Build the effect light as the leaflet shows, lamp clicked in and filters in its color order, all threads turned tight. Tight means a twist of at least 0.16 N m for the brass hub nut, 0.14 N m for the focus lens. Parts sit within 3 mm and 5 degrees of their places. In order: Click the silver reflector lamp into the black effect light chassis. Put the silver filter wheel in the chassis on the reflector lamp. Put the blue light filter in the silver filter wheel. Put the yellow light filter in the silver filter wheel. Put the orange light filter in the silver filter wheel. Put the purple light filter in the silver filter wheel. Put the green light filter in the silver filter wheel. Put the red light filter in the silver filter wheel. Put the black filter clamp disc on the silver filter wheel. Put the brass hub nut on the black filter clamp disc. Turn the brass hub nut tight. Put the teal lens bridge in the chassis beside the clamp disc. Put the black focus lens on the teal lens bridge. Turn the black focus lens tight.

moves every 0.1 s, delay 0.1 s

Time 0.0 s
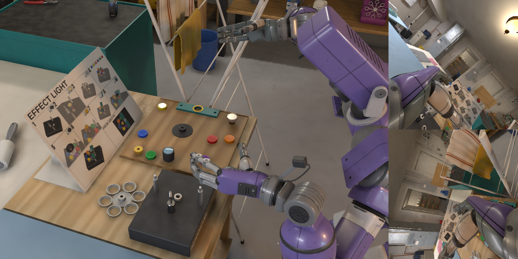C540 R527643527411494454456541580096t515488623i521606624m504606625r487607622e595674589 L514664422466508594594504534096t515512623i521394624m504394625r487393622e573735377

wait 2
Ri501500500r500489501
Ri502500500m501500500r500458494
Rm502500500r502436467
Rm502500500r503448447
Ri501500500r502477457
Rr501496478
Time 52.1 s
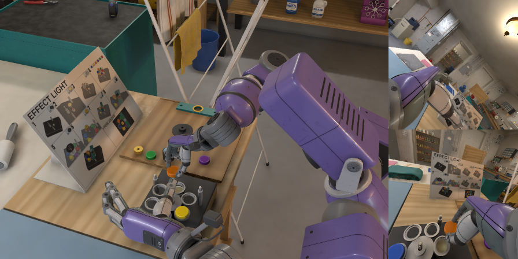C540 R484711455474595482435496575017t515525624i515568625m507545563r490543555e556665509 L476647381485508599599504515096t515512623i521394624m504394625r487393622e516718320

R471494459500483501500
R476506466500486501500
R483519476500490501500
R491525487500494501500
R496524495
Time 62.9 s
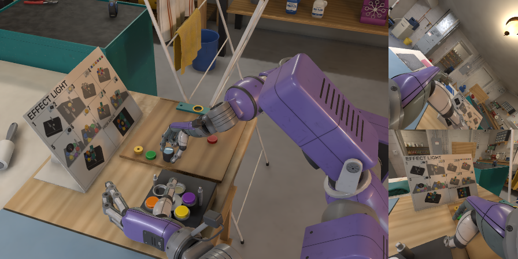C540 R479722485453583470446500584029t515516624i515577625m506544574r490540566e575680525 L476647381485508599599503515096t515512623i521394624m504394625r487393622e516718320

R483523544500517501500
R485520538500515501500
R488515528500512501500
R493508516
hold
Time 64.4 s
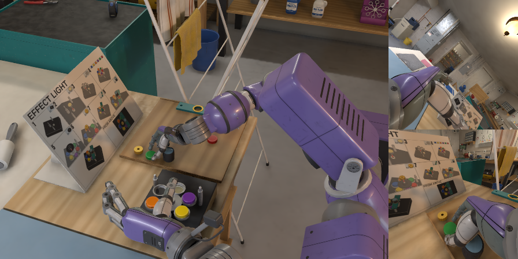C540 R465742506445582485474500596019t515523624i515571625m507544574r490540566e565689520 L476647381485508599599504515096t515512623i521394624m504394625r487393622e516718320

Rt501517495i502483495m500500497r500500497
Rt501518495i502482495m500500497
Rt500513497i501487497m500500497r500500497
Rt501514497i502485496m500500497r500500497
Rt501516496i502483496m500500497
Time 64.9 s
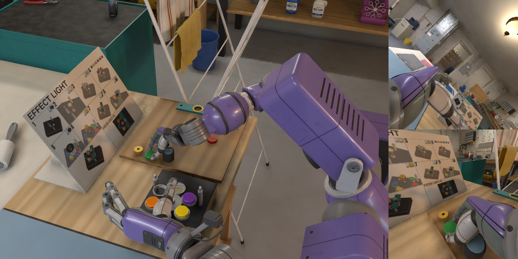C540 R465742505444582485474500596016t515526624i515569625m507544570r490540562e565689519 L476647381485508599599504515096t515512623i521394624m504394625r487393622e516718320

Rt501518495i503481495m500500497r500501497
Rm500500497r500501497
Rm500500497
Rm500500497r500501498
hold
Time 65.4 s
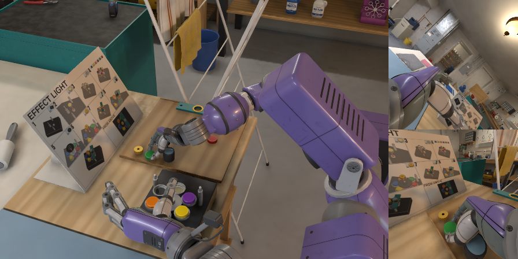C540 R465742505444582485474500596015t515526624i516568625m507544565r490541558e565689519 L476647381485508599599504515096t515512623i521394624m504394625r487393622e516718320

hold
Rm500501499r500501499
R500499499
R500489498500499499500
R500476497500496500500t501516496i502484495
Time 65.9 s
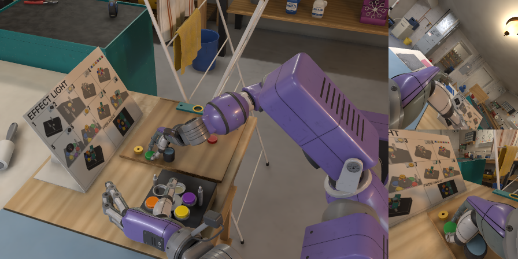C540 R465742505445582485474500596016t515526624i516568625m507545563r490543556e565689519 L476647381485508599599504515096t515512623i521394624m504394625r487393622e516718320

R501470493500491500500t501510498i501490498
R503473487500485500500t501507498i501493498
R503478484500482500500e511488506
R503483484500481500500e512489506
R503484484500480500500t501508499
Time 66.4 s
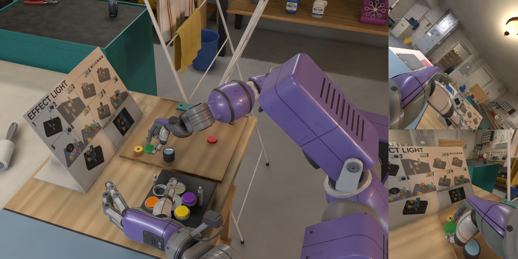C540 R466729499450582474453500588017t515525624i516569625m507545563r490543556e569684522 L476647381485508599599504515096t515512623i521394624m504394625r487393622e516718320

R502484484500481500500i500492499
R502486484500481499500
R502485484500481499500
R503485484500480500500t501509498i501491498
R503485483499481500500t501508498i501492498
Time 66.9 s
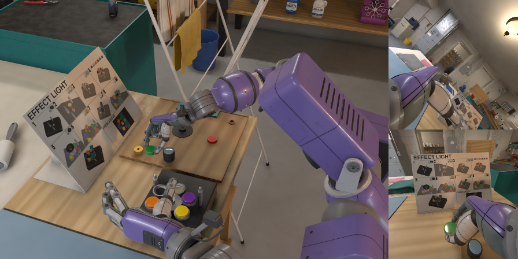C540 R467721490462583459426500568017t515525624i515569625m507545563r490543556e573681524 L476647381485508599599504515096t515512623i521394624m504394625r487393622e516718320

R502485483499481500500e500493500
R502486483500481500500e498492498 Le500500500
R502487484500481500500
R502488483500480499500
R501487483500480500500
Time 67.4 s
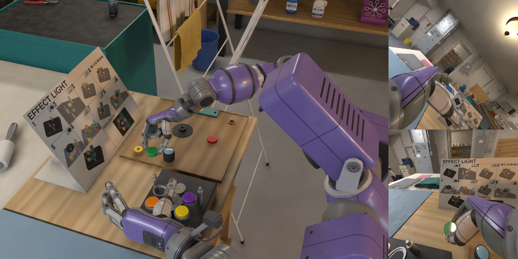C540 R469714481478582448408501539017t515525624i515569625m507545563r490543556e574678523 L476647381485508599599504515096t515512623i521394624m504394625r487393622e516718321

R502489482500481500500
R502490483500481500500
R502490483500481500500
R502492483500481500500
R502493481500480500500
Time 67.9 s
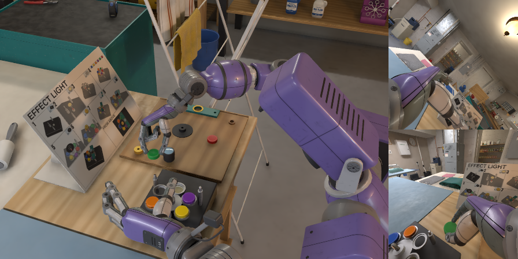C540 R471709472497583444400501506017t515525624i515569625m507545563r490543556e568679521 L476647381485508599599504515096t515512623i521394624m504394625r487393622e516718320

R502494482500480500500
R502496482500481500500e482501488
R502498482500482500500
R502499481500481500500t500509498i501491498
R502502482500481499500t500508498i501492498
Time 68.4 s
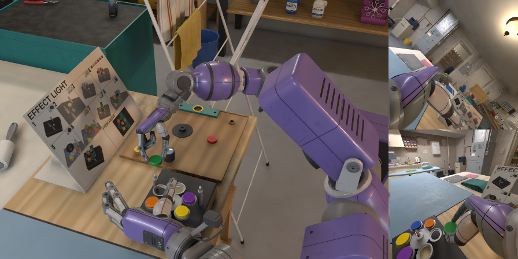C540 R473706463516583446404500473017t515525624i515569625m507545563r490543556e560681515 L476647381485508599599504515096t515512623i521394624m504394625r487393622e516718320

R502505481500481499500
R502507482500481500500
R502509482500481500500
R502513481500481500500
R502518481500482499500
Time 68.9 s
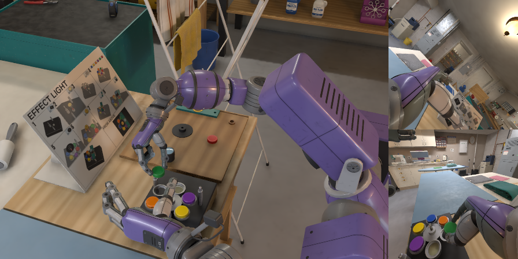C540 R474710454533583455419501442017t515525624i515569625m507545563r490543556e549684506 L476647381485508598599504515096t515512623i521394624m504394625r487393622e516718320

R501523486500486499500
R500523493501492500500e492507489
R500516498
hold
R501501500500500500500
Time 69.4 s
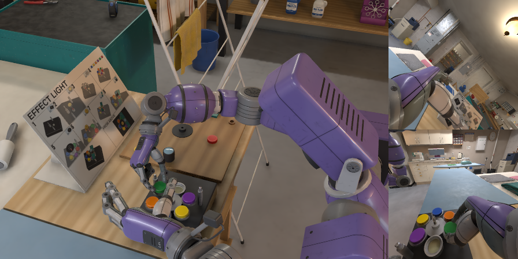C540 R475719449541583461430502429017t515525624i515569625m507545563r490543556e543688498 L476647381485508599599504515096t515512623i521394624m504394625r487393622e516718320

hold
R500500500
R499502500499500500500
R500503500
R500505501499500500500
R500505501
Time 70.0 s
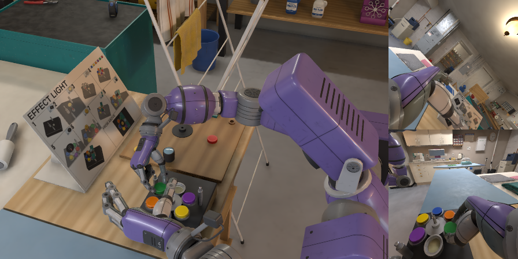C540 R475720449541582461430501429017t515525624i515569625m507545563r490543556e543689498 L476647381485508599599503515096t515512623i521394624m504394625r487393622e516718320

R500504500
hold
R500501500
hold
hold
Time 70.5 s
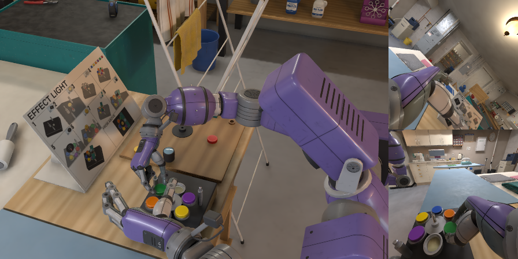C540 R475721449541582460430501429017t515525624i515569625m507545563r490543556e543690498 L476647381485508599599504515096t515512623i521394624m504394625r487393622e516718320

hold
Rt500504499i501496499
Rt500501500i500499500
Rt500499500i500501500
Rt500498500i500502500
R500498500t500498500i500502500
R500495500t500498500i500502500
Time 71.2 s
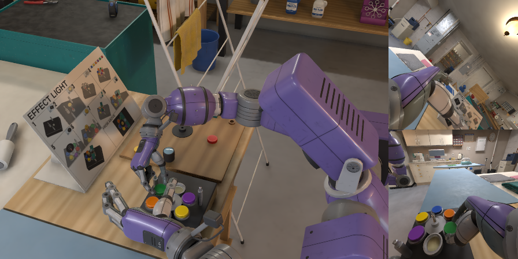C540 R475721449541582460430501429020t515523624i515570625m507545563r490543556e543690498 L476647381485508599599504515096t515512623i521394624m504394625r487393622e516718320

R501486501500501500500t500498500i500502500m500499503r500499503
R504477504500503500500t500497500i500503500m500499506r500498506
R515478515499509500500t500495500i500505500r500497507
R525484526498515500500m500500506r500499506e542496546
R532494533498518500500m500500505r500500504e551499550
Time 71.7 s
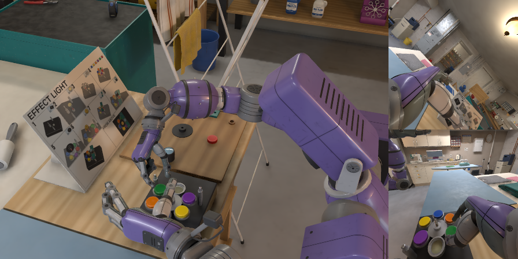C540 R477714451539582458426500433025t515519624i515574625m507544568r490541561e546687503 L476647381485508599599503515096t515512623i521394624m504394625r487393622e516718320

R533498532498519500500m500500505e555502544
R532502532498519500500e557503538
R530504533497519500500r500500501e554503530
R528506536498519500500e556502525
R525508536498519499500e553501519
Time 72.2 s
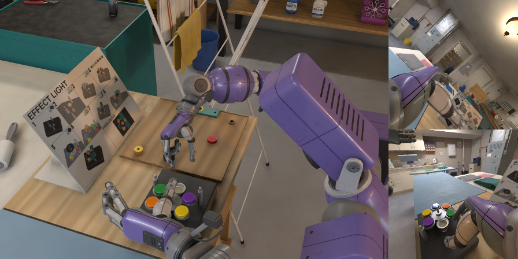C540 R493713467522581445408498461029t515517624i515577625m507544574r490541565e574688524 L476647381485508599599503515096t515512623i521394624m504394625r487393622e516718320

R523510537498519499500
R522510538498519500500
R521512540498519500500
R520513540498519500500
R518514540498519499500
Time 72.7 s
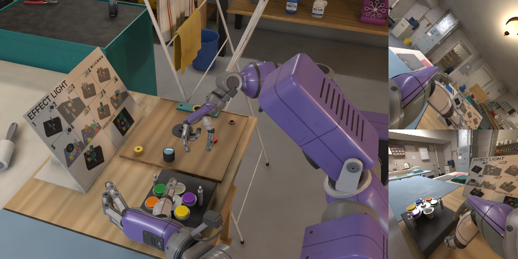C540 R504717486501579438400497494029t515517624i515577625m507544574r490541566e600689531 L476647381485508599599504515096t515512623i521394624m504394625r487393622e516718320

R517515541498519499500
R517516541498519500500
R517515540499519500500
R517516541499519500500
R516515540498519500500
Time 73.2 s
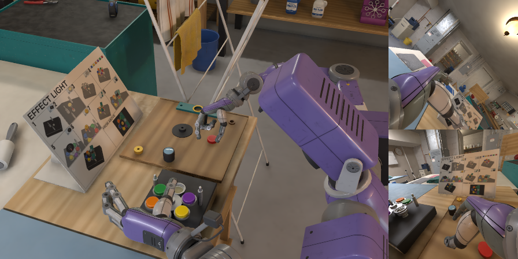C540 R512725507480576439404498528029t515517624i515577625m507544574r490541566e620689530 L476647381485508599599504515096t515512623i521394624m504394625r487393622e516718320

R516516541498519500500
R516515540499519500500
R514514536499517500500
R512511528499514500500
R507507517499508499500
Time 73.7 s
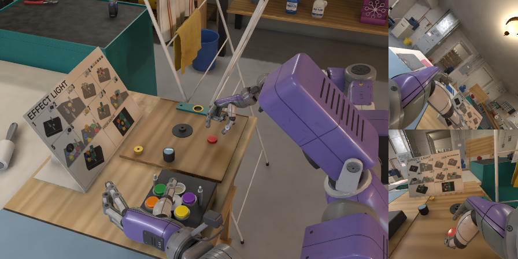C540 R520732527461575446418499558029t515517624i515577625m507544574r490541566e632687527 L476647381485508599599504515096t515512623i521394624m504394625r487393622e516718320

R503502507500503500500
R500500501
hold
R499502499
R495507495500500499500
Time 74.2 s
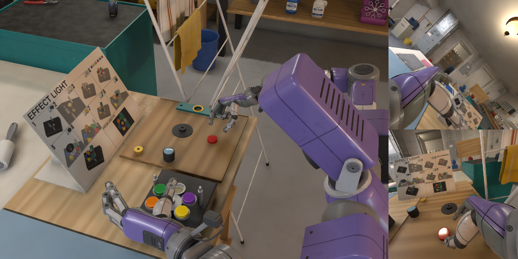C540 R521734532457574448423500564029t515517624i515577625m507544574r490541566e633687527 L476647381485508599599504515096t515512623i521394624m504394625r487393622e516718320

R492513490
R490516488
R491515490t500502500i500497500
R493513492t500508500i500492500
R494510492t500505500i500494500
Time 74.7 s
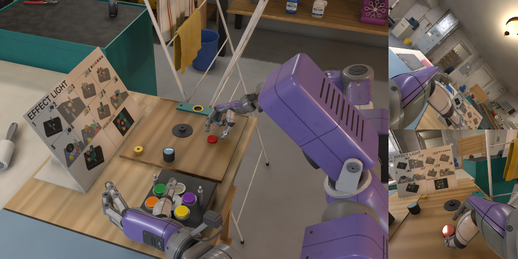C540 R518740528458575448423500563028t515517624i515577625m507544574r490541566e630688528 L476647381485508599599504515096t515512623i521394624m504394625r487393622e516718320

R497506495t501506499i501495499m500500499r500500499
Rt501500500i500499500m499500500r500499500
Rt500502500i500496500
Rt500502500i500497500
Rt500510498i501489497m500500498r500501498
Rt501518496i502483495m500500497r500500497
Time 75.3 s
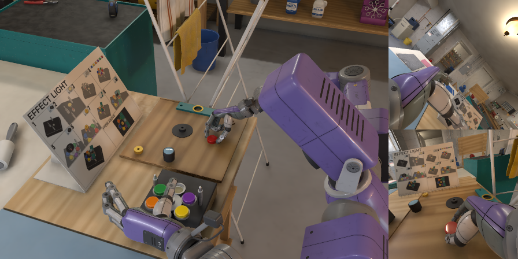C540 R516743526458575448423500564019t515523624i515570625m506544574r490540566e628689529 L476647381485508599599504515096t515512623i521394624m504394625r487393622e516718320

hold
Rt502519495i502483495m500500497r500500497
Rt502519495m500500497r500500497
Ri503482495m500500497
R500498500i503482495m500500497r500501497
R499487498
